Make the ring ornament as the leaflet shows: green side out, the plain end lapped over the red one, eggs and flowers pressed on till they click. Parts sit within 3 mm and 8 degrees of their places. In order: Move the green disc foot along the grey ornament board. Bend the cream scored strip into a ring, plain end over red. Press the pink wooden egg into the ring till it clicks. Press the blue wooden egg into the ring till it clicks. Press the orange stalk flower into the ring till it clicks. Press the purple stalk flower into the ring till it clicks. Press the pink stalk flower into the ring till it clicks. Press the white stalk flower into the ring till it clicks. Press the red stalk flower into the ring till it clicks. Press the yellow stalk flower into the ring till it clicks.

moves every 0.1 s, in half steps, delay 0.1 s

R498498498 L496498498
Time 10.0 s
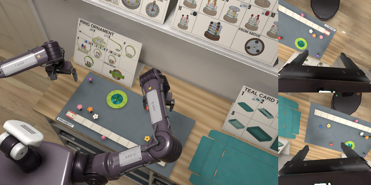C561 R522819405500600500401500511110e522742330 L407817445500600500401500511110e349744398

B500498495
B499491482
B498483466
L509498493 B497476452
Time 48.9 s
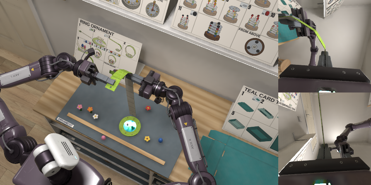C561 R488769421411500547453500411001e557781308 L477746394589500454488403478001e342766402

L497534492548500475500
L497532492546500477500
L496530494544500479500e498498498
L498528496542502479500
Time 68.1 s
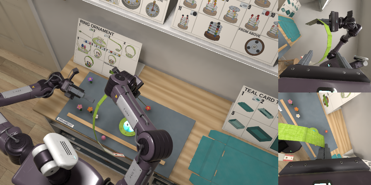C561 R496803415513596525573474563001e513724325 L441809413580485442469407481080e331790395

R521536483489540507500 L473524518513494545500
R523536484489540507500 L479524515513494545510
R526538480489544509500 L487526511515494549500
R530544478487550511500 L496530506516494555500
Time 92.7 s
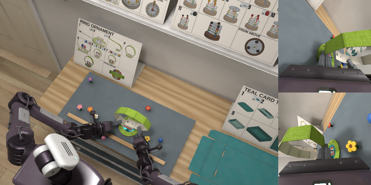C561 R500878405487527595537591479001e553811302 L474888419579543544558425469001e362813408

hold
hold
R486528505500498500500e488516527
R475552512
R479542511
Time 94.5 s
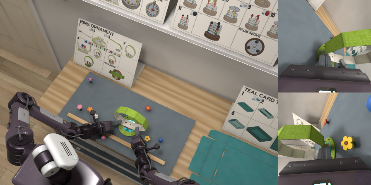C561 R497885407486528595536591478001e550815307 L474888419578543545559425470001e362813408

R505508492495498486500
R505500492493498481500
R500496494493498483500
R498498496495498488500
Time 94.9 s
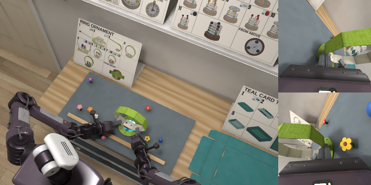C561 R498886407489534593545586474001e551814307 L474889419579543544559425470001e362813408

R496500498497498492500
R496500500
R496502500498500496500
R494504500496500494500
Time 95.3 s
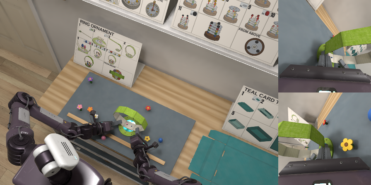C561 R498886407491537592550582472001e551813308 L474888419579543544559425469001e362813408

R494502502496498494500
R492502501494498494500 L500498498500500498500
R492502501495498492500
R492502501497498492500
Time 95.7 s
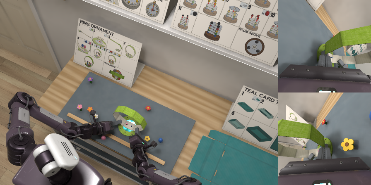C561 R497887407493540591555578469001e551813309 L474888419579543545559425469001e361813408

R492502501496498494500
R494500500494500494500 L502498496500502502500
R494498500495500492500e501490514 L504498494505502510500
R496498500495498490500 L506496494513500521500
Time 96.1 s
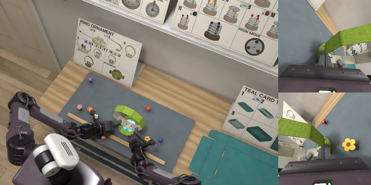C561 R496888407496544590560573467001e551812310 L474888419578544545559425469001e361812408

R496500498493498489500 L506494494513500521500
R496500498493500489500 L504494494509502515500
hold
R498502498500498502500 L502498496500500498500
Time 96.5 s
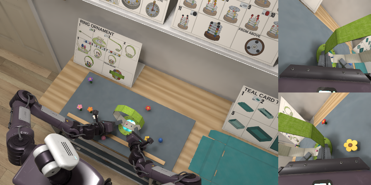C561 R496888407500548588566566464001e551811312 L475888419571551548569437464001e364811410

R500504498507498515500 L498502498489500481500
R502506496510500525500 L496504500482502469500
R500504496509500519500 L496502500488502477500
hold
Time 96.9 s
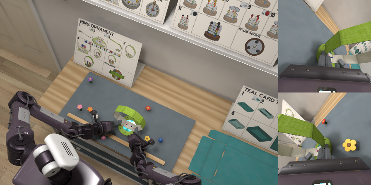C561 R497888407496544590559573467001e551812311 L474888419577545545561427468001e361813408

L500498496500500498500
hold
hold
R500490496507498515500
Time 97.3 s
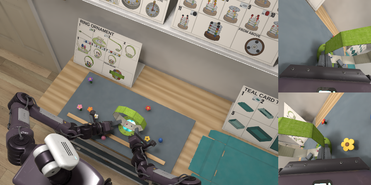C561 R497888407495542591557576469001e551813310 L474888419579543545558425469001e361813408

R504480496512498525500
R504476494511500521500
R504480496507500513500
R504482496505500508500
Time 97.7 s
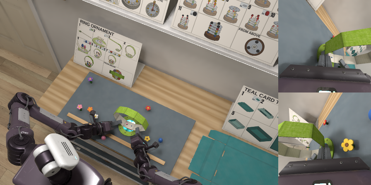C561 R498885407490535593547584474001e552813307 L474888419579543545558425470001e361813408

R504480496505500508500
R504478496505500510500
R504478494505500508500e504490494
R504480494505498508500e504488496
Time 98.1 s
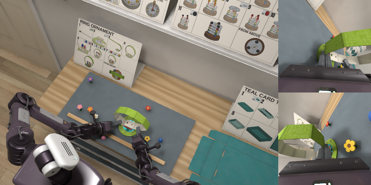C561 R499881406487531594541588477001e553812304 L474888419579543545558425469001e361813408

R502484496504498506500
R500492496
R500496498500500502500
hold
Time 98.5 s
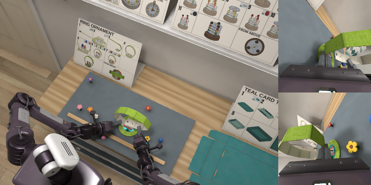C561 R500878406486527595537590479001e553810303 L474888419579543545558425469001e361813408

R498500498
hold
hold
R498498498500498500500
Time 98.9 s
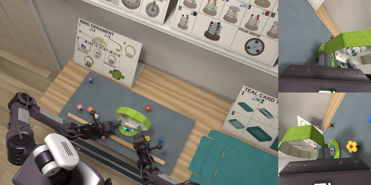C561 R500878406486527595537591479001e553810303 L474888419579543545558425469001e361813408

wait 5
R496500496
hold
hold
hold
R488528503500496500500
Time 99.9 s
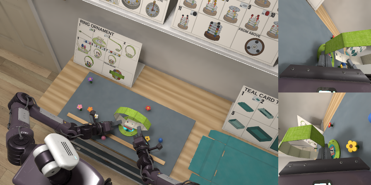C561 R500878405486527595537591479001e553810303 L474888419579543544558425469001e361813408

R479554509
R483542507498496500500 L500500500
R494518502
R498512496
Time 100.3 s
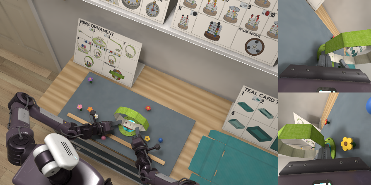C561 R497885407485528595537590479001e550815306 L474888419579543545558425469001e361813408

R500512494
R502510494
R504510496
R504510494
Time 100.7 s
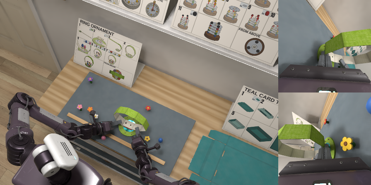C561 R497886407485529594537590478001e551815307 L474889419578543545558425470001e361813408

R503510492
R505510492504498500500
R506510494
R507510492
hold
R507512490502498496500
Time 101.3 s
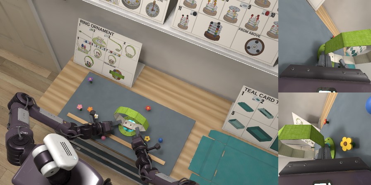C561 R497886407485529595537590478001e551815306 L474888419579543545558425470001e361813408

R507514492499496492500
R505506492495496486500
R503496492495498482500
R498492496495498484500e503486510
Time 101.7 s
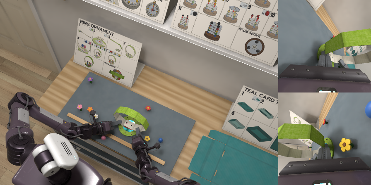C561 R498886407488534593545586475001e551813306 L474889419579543544558425470001e361813408

R496498498495496488500
R496500500496496494500
R496502498498498498500
R496502498498498496500
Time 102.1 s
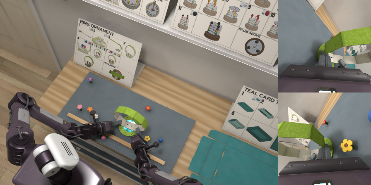C561 R498886407489537592550582473001e552812307 L474888419579543545558425470001e361813408

R494504500496498494500
R494504502495498492500
R492502501495498492500
R492502501494498494500
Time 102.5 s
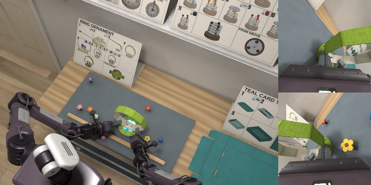C561 R497887407492540591555578470001e551812309 L474888419578543545558425470001e361813408

R492502499494498494500
R494500500496498494500
R494500500496498494500
R496500498496498494500
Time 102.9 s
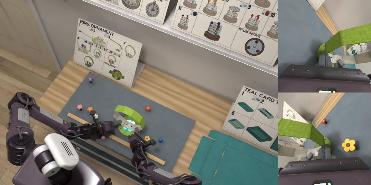C561 R497888407494543590559574468001e551811310 L474889419578543545559425470001e361813408

R498500498496498496500
hold
hold
R500502496502498506500
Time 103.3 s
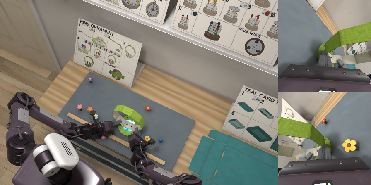C561 R497888407495545589561572467001e551811311 L474888419578543545559425470001e361813408

R500502496503498510500
R500502496503498508500
hold
hold
